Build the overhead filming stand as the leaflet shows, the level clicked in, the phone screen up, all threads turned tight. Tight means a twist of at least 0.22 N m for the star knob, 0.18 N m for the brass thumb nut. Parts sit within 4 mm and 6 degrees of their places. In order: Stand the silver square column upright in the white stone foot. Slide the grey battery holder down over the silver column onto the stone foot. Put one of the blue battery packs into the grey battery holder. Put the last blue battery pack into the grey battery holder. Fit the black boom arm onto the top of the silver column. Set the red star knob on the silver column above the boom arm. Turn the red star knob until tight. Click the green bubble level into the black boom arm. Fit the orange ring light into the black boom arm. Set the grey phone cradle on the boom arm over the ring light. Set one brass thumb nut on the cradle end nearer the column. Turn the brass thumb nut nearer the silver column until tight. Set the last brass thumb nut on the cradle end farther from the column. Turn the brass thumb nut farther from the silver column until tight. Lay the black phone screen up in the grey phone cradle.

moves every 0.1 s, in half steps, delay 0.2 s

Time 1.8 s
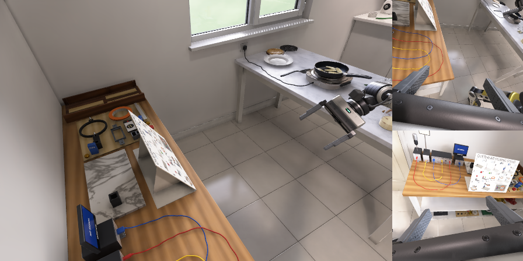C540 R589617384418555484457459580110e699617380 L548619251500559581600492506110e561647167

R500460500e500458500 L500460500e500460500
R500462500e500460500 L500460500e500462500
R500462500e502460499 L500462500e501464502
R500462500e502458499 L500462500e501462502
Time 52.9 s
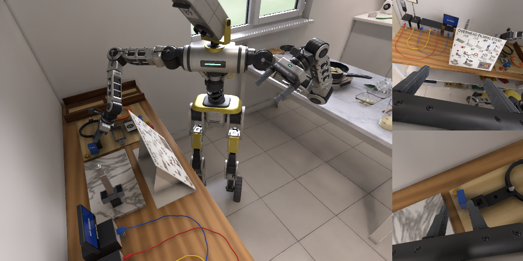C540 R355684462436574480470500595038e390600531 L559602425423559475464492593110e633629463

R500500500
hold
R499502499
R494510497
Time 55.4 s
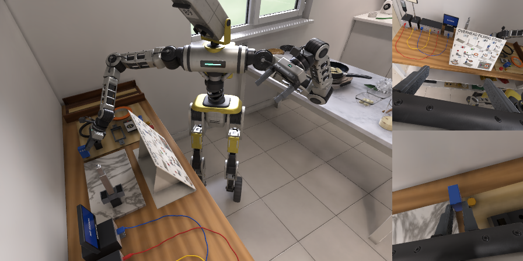C540 R346688446440574468453500588019e389606523 L559602424423559475464492593110e633629463

R491478393500462503500
R505476404501462501500
R518472414500460500500
R528468424500460500500
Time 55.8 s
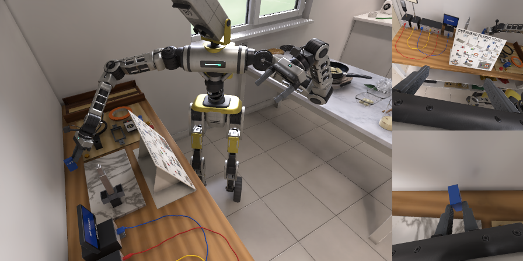C540 R342685423450573453431500573019e389610510 L559602424423559475464492593110e633629463

R538466433499460501500
R545466438499458501500
R551466443500458500500
R555466447500460500500
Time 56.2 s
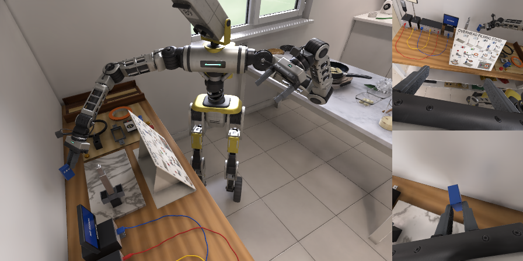C540 R348678407466573441413500550019e390610503 L559602424423559475464492593110e633629463

R554470455500460500500
R554474457499460501500
R552478462499460501500
R552482464500460500500
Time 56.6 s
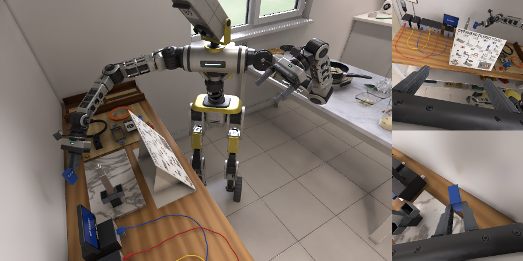C540 R359671396485573434403500522019e391610498 L559602424423559475464492593110e633629463

R551486469500460500500
R551490472500460500500
R548492474499460501500
R548494477499460501500
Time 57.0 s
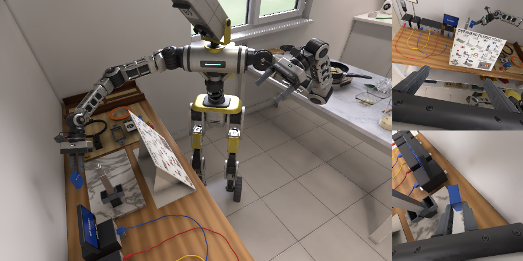C540 R371668389505573432400500493019e393612493 L559602424423559475464492593110e633629463

R548498480500460500500
R545500483500462500500
R534504486500470500500
R524508490500480500500
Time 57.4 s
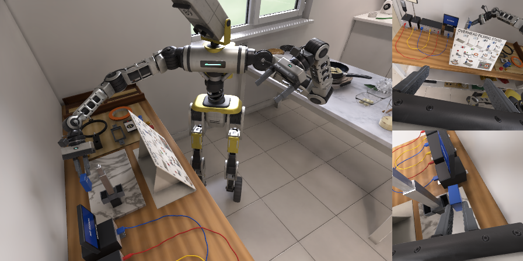C540 R381667384525573436406500465019e396614485 L559602424423559475464492593110e633629463

R511506494
hold
hold
hold
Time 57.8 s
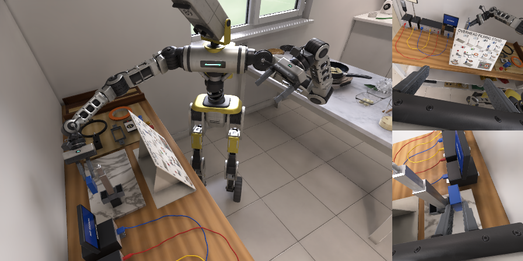C540 R385668382532573440412500453019e400616479 L559602424423559475464492593110e633629463

hold
R508504500
R520508497
R530512496
R531516494
R527518496500500503500
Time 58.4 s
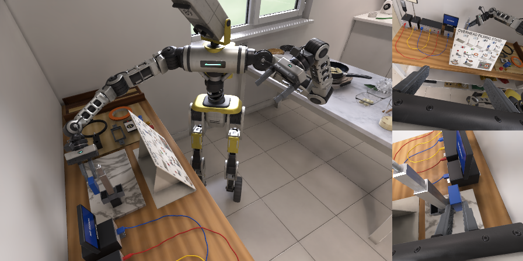C540 R388669382532573440411500454019e400616480 L559602424423559475464492593110e633629463

R517520497
R507520499500500500500
R503520500
R500524500
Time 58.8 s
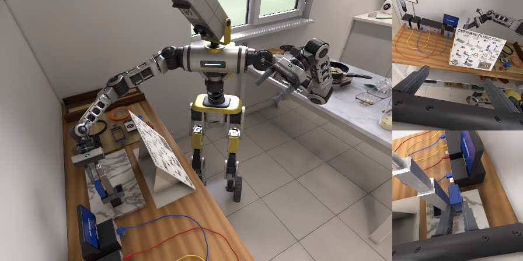C540 R392673381531574440411499454019e400617481 L559602424423559475464492593110e633629463

R500530500
R500532500
R500526500
R500516500
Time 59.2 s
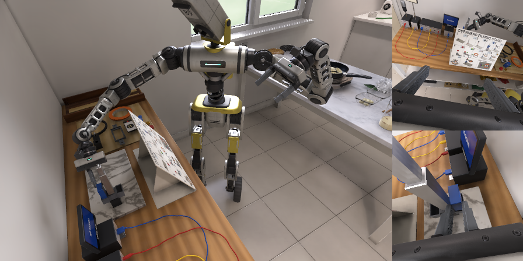C540 R393679381531573440411500454019e401620479 L559602424423559475464492593110e633629463

hold
hold
hold
hold
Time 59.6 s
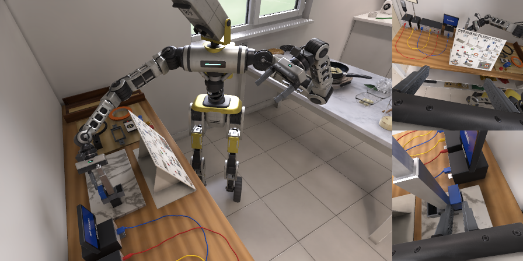C540 R393682381532573439411500454019e403622478 L559602424423559475464492593110e633629463

R499502501501500501510
R499500501
R497492503
R497480506
R494466514
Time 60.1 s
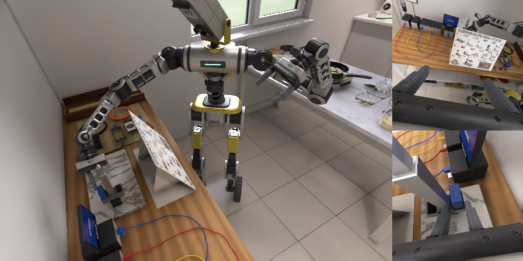C540 R392682381531574440411500454029e402622478 L559602424423559475464492593110e633629463

R494456523499498499500
R514456537497488497500e470474547
R544466549497478497500e469474554
R572494555499474499500
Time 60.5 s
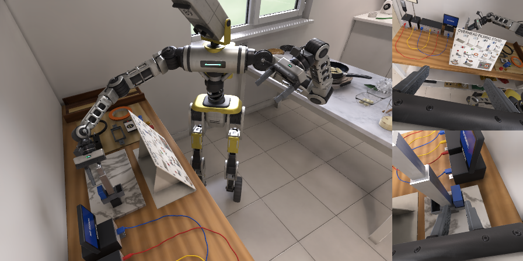C540 R392677383531574440411500454029e399619483 L559602424423559475464492593110e633629463

R585518551501474501500
R575524538503482500500
R550516524503492500500
R525508511
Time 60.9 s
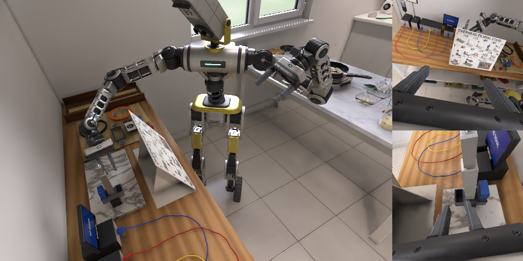C540 R405673395541573445421499439029e393615494 L559602425423559475464492593110e633629463

hold
hold
hold
hold
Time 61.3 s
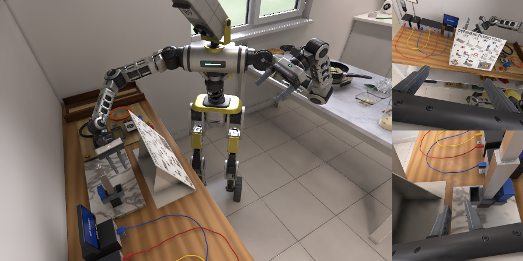C540 R412675398543573448423500436029e393615496 L559602424423559475464492593110e633629463

hold
B500500495
B500500487
B500500477
R497500503 B500500468
L497500500 B500500459
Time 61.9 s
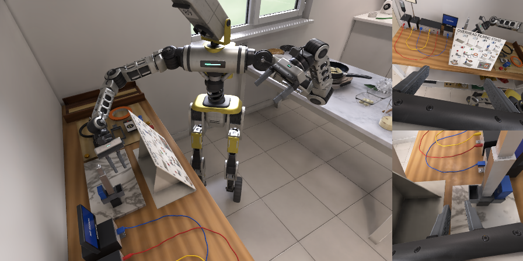C540 R410675400542573447422500438029e392615498 L557602424423559477466492594110e632629461

B500500451
B500500444
B500500437
R499500502 B500500431
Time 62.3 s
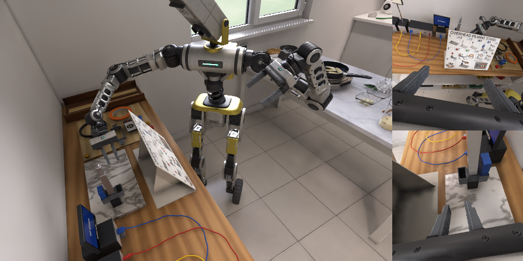C540 R397675414536573442415500447029e391615513 L546602420421559486477492597110e625629449

B500500426
L498500499 B500500422
B500500419
B500500417
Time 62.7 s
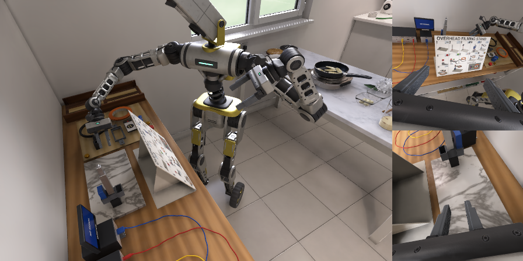C540 R378675440524573436406500465029e393615539 L526602417420559502496492600110e609629429

B500500417
B500500417
B500500419
B500500422
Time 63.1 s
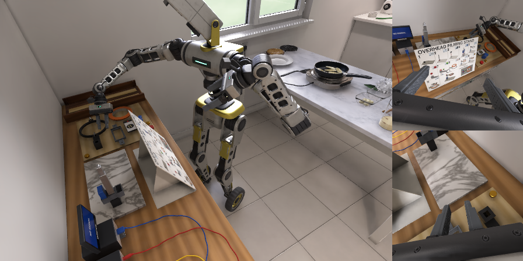C540 R364675477508573432401500489029e402615569 L501602418422559521521492598110e585628410

B500500426
R500500500 B500500430
B500500436
L502500500 B500500442
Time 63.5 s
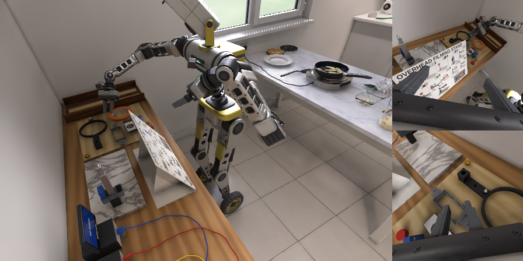C540 R359675514492573432401500512029e417615595 L479602425429559539543492590110e559628398

B500500450
R500500498 B500500458
B500500467
R500500498 B500500476
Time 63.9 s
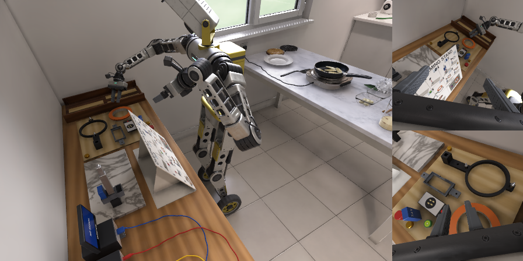C540 R361675543480573435404500529029e433615612 L464602434437559550558492581110e537629393

R499500498 B500500485
R499500496 L501500498
hold
hold
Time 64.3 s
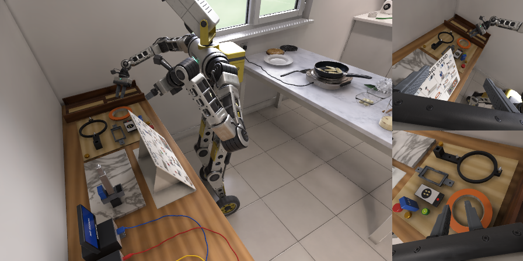C540 R363675555475573437407500537029e440615618 L457602438441559555564492576110e528629392

hold
hold
R514498492498496501509
R532498480496492501500
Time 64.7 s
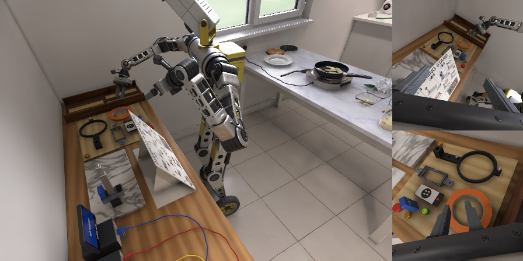C540 R363675554475573437407500537029e440615618 L457602438441559555564492576110e527629392

R554498470494486502500
R569500459492482502500
R580502452494478502500
R586508446496476501500
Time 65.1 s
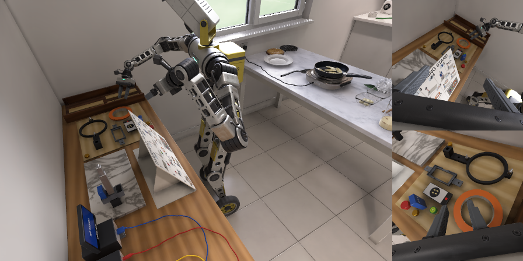C540 R371675550479571433405500530038e442615620 L457602438441559555564492576110e527629392

R586512444500474500500
R583520442504474499500
R574532445506474498500
R562542455508478498500
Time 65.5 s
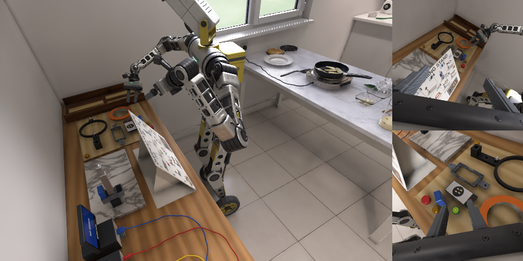C540 R387677540489570429401500515038e445616623 L457602438441559555564492576110e527629392

R538542472506486498500
R517536487
R505522496501498502500
hold
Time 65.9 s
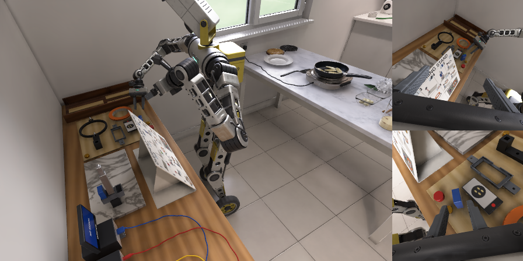C540 R400685530501573432400500499038e443619620 L457602438441559555564492576110e527629392

hold
hold
R498510494
R499522488
R501536481
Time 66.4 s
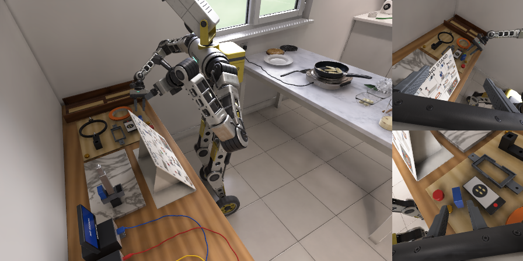C540 R400687529500573432400499499038e442620619 L457602438441559555564492576110e527629392

R500542479
R500536485
R500526494e492508488
R499512498500500500500
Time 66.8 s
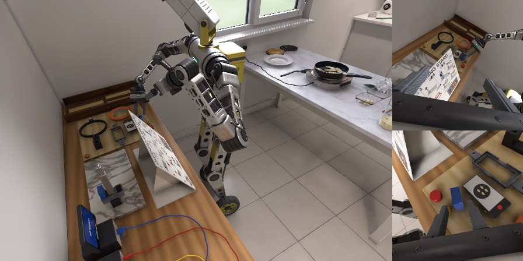C540 R400694526501573432400500499038e441624615 L457602438441559555564492576110e527629392

R500504500
hold
R500500500500500500462
hold
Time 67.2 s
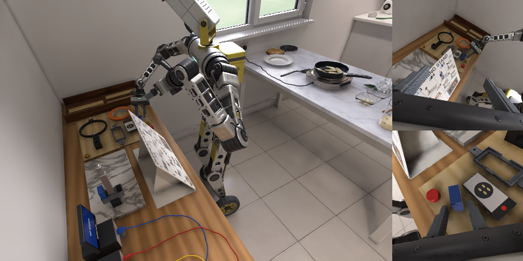C540 R400697525501573432400500499038e440625614 L457602438441559555564492576110e527629392

hold
hold
R500498500
R500486500
R494468500
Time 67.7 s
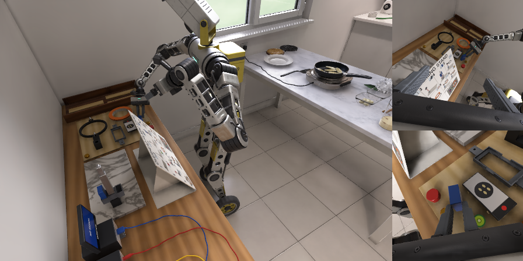C540 R400697525501573432400500499019e440625614 L457602438441559555564492576110e527629392

R470448496500504500500
R441434490500508500500
R418434484500512500500
R406442484500516500500
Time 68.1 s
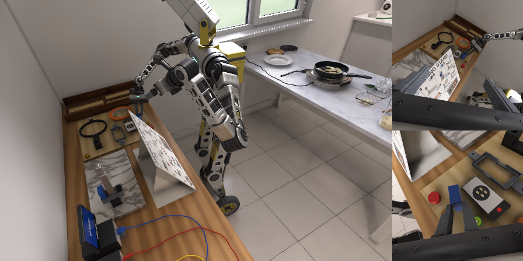C540 R398691525500573432400500500019e439623614 L457602438441559555564492576110e527629392

R399446484498520501500
R397448484498524501500
R396450487500530500500
R401456489500532500500
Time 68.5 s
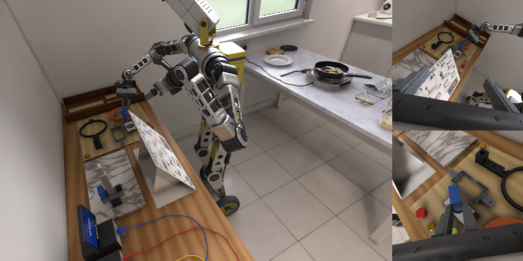C540 R379678522493573432401500511019e433620608 L457602438441559555564492576110e527629392

R422466491501526502500
R448478494501518502500
R474490497500510500500
hold
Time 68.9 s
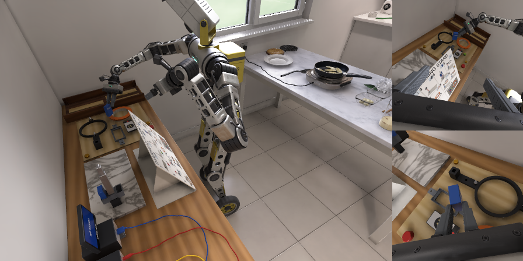C540 R360670520480573435404501529019e426617599 L457602438441559555564492576110e527629392

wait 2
R501500502
B500500501
B500500506
B500500515
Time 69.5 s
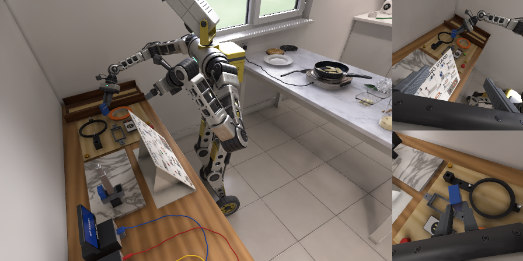C540 R355668519476573436406500535019e425616597 L457602438441559555564492576110e527629392

B500500526
R501500496 B500500538
L501500498 B500500548
B500500556
